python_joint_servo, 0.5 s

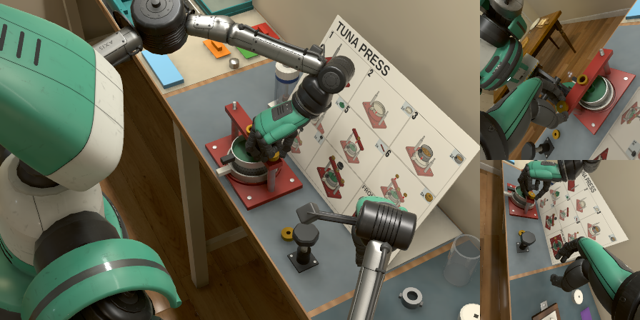R joints 60 66 -32 117 91 -80 -7, 465 -218 169, -1 -1 -100, 64 76 -1, 34, tips 15 22 124, 23 71 126, 6 71 125, -10 40 66, -21 39 60. L joints 112 14 -106 70 127 -114 -147, 463 69 122, 0 -2 -100, 92 -40 1, 20, tips 15 -29 124, 24 -64 125, 5 -64 124, -10 -43 56, -22 -42 51. Torso joints 228. Base. Camera 19 -672 1041, 30 60 -74, 89 -46 -1
right.servo_j([1.048, 1.153, -0.554, 2.036, 1.586, -1.399, -0.124])
right.gripper.move(0.034)
right.move_thumb(0.015, 0.022, 0.124)
right.move_index(0.023, 0.071, 0.126)
right.move_middle(0.006, 0.071, 0.125)
right.move_ring(-0.010, 0.040, 0.066)
right.move_little(-0.021, 0.039, 0.060)
left.servo_j([1.962, 0.244, -1.846, 1.226, 2.220, -1.993, -2.570])
left.gripper.move(0.020)
left.move_thumb(0.015, -0.029, 0.124)
left.move_index(0.024, -0.064, 0.125)
left.move_middle(0.005, -0.064, 0.124)
left.move_ring(-0.010, -0.043, 0.056)
left.move_little(-0.022, -0.042, 0.051)
torso.move(0.228)
base.move(0.000, 0.000, 0.000)

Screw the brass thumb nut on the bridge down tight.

right.servo_j([1.045, 1.157, -0.553, 2.038, 1.587, -1.396, -0.125])
right.move_ring(-0.010, 0.041, 0.065)
right.move_little(-0.021, 0.039, 0.059)
left.servo_j([2.027, 0.194, -1.923, 1.279, 2.150, -2.006, -2.807])
left.gripper.move(0.005)
left.move_thumb(0.015, -0.047, 0.119)
left.move_index(0.022, -0.055, 0.122)
left.move_middle(0.005, -0.057, 0.122)
left.move_little(-0.021, -0.041, 0.051)
